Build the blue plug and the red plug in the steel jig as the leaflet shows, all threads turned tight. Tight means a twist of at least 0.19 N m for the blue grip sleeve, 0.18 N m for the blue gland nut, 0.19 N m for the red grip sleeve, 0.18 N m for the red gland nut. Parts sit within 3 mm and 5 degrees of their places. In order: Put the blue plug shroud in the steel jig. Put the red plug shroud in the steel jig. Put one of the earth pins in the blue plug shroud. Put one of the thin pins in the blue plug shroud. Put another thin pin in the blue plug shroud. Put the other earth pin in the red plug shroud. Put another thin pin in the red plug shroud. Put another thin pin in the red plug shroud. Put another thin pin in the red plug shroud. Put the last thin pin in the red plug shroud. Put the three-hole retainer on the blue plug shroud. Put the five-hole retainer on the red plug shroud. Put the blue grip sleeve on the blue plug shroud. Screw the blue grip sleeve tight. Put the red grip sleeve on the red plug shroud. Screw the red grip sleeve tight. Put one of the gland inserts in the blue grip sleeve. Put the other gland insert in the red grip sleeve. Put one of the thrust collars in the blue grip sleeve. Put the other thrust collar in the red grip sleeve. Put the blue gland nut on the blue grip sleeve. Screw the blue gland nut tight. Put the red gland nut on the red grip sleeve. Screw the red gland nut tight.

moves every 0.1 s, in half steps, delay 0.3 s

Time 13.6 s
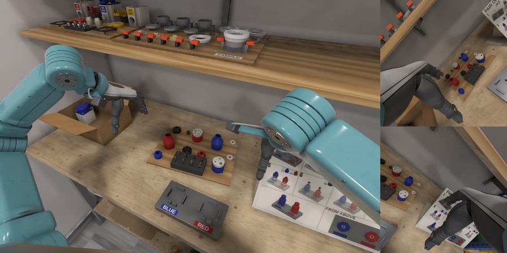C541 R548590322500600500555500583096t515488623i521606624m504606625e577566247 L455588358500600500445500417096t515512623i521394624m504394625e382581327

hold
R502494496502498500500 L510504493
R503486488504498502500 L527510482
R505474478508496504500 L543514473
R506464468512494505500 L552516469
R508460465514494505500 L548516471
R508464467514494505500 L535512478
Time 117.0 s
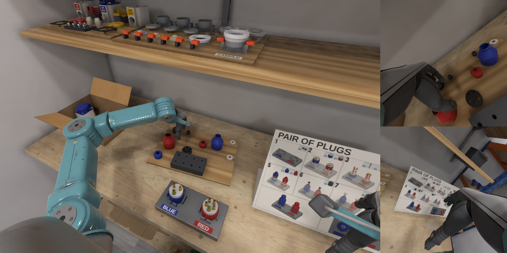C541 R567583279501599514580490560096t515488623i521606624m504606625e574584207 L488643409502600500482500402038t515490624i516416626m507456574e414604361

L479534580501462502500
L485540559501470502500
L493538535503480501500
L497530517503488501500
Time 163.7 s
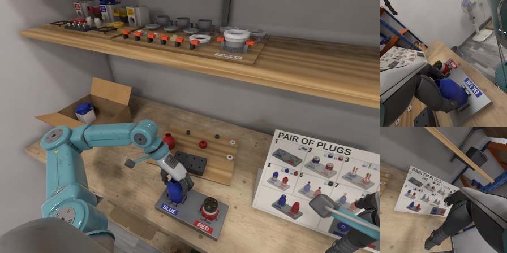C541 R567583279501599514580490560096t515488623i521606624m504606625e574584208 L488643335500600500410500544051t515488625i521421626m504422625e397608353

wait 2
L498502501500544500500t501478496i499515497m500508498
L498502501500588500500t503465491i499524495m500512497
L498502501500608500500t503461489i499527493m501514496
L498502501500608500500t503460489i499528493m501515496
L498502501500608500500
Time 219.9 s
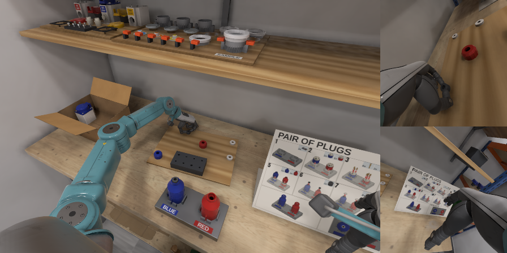C541 R567583279501599514580490560096t515488623i521606624m504606625e574584207 L498663428500600500406500466007t518469606i518438608m507456567e433613364

L513428424499510498500e446478491
L516442407500512500500m500499499e448486490
L521456398500512500500e452488488
L522468393498512501500
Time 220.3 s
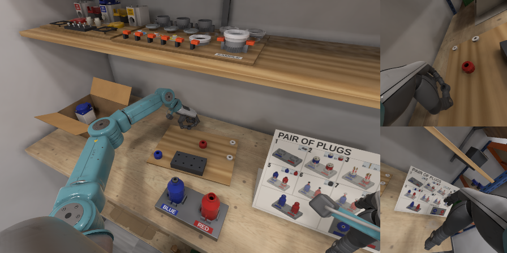C541 R567583279501599514580490560096t515488623i521606624m504606625e574584207 L499647418500600500404500471007t518469606i518438608m507456564e425607363

L522476391497512499500
L522480391497514499500
L521482389498514501500
L522480388498514501500
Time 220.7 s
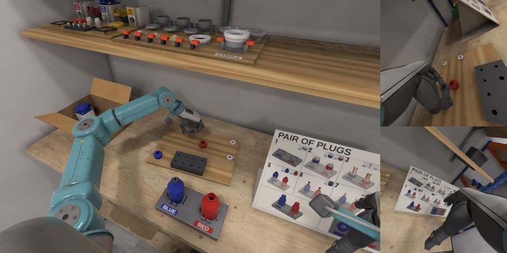C541 R567583279501599514580490560096t515488623i521606624m504606625e574584207 L503640396500600501402500479007t518469606i518438608m507455563e416605361

L522482388498514501500
L523482390497514499500
L522482391497512499500
L522480391500512500500
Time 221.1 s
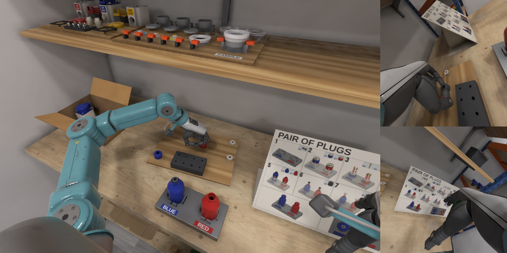C541 R567583279501599514580490560096t515488623i521606624m504606625e574584207 L507636372500600501401500489007t518469606i518438608m507455563e415605361

L523480390500512500500e531482509
L522484388498512501500
L521486389498512501500
L520490396498510501500
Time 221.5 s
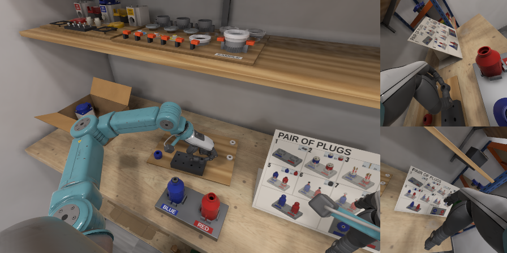C541 R567583279501599514580490560096t515488623i521606624m504606625e574584207 L512632349500600501400500497007t518469606i518438608m507455563e419603362

L518494411499508498500
L513504433499506498500
L508514458
L504516480498502501500
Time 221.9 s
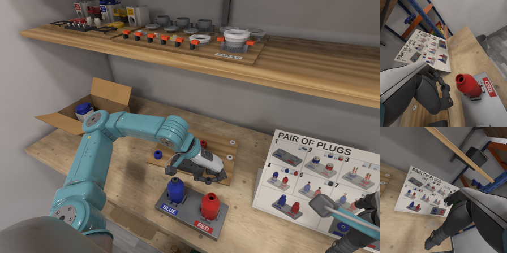C541 R567583279501599514580490560096t515488623i521606624m504606625e574584207 L516630327500600500400500504007t518469606i518438608m507455563e430600364

hold
hold
hold
L500500500
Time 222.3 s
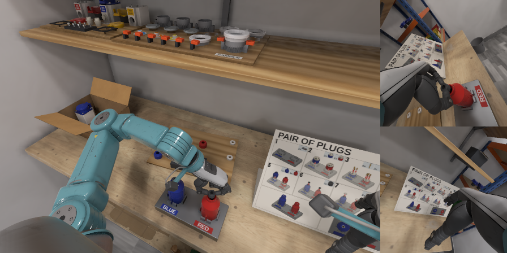C541 R567583279501599514580490560096t515488623i521606624m504606625e574584207 L517632322500600500400500506007t518469606i518438608m507455563e434600364

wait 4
L503502501502500499500
L503506501503500501500
L501508502
L501506502
L500506500t499498499
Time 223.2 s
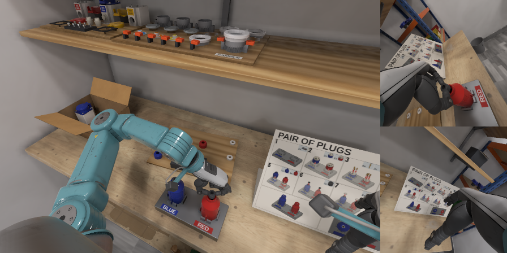C541 R567583279501599514580490560096t515488623i521606624m504606625e574584207 L517632322500600501400500506007t518469606i518438608m507455563e434600364

L500508500
L500510500
L500510500
L500508500
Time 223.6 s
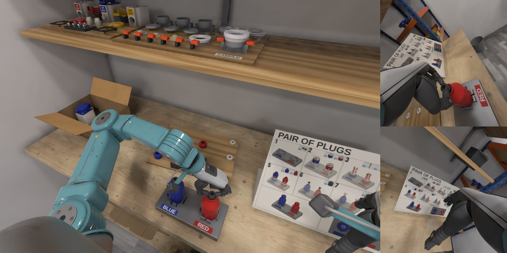C541 R567583279501599514580490560096t515488623i521606624m504606625e574584207 L517634322500600501400500506007t518469606i518438608m507455563e434601364

hold
hold
Lt499499499i500503499
Lt501500500i500501500
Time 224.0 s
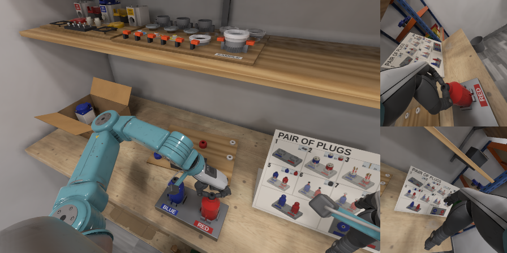C541 R567583279501599514580490560096t515488623i521606624m504606625e574584207 L517635322500600501400500506007t517469606i518438608m507455563e434601364

Lt500501500i500499500
Lt500502500i500498500
L500502500t500503500i500497500
L500502500t500503500i500496500
Lt499506500i499492500m500501504
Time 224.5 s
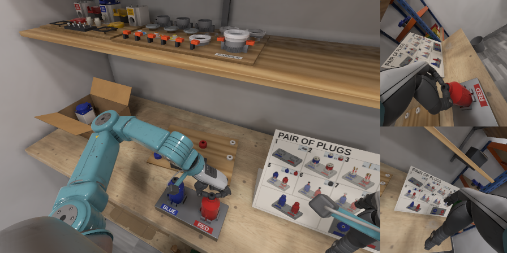C541 R567583279501599514580490560096t515488623i521606624m504606625e574584207 L517635322500600501400500506009t518470607i518437607m507455563e434601364

L500500500i499492501m500501507
L500492500t499502500i499496501m500501507
L500482500i499500500m500500506
L500472500t500499500i500501500m500500504
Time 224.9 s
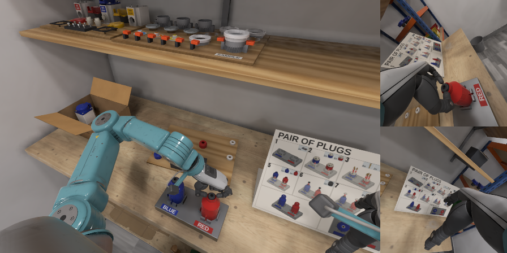C541 R567583279501599514580490560096t515488623i521606624m504606625e574584207 L517636322500600501400499506018t517476606i517430607m507456567e434601364

L500468500i500501500
L500472500
L500480500m500500501
hold
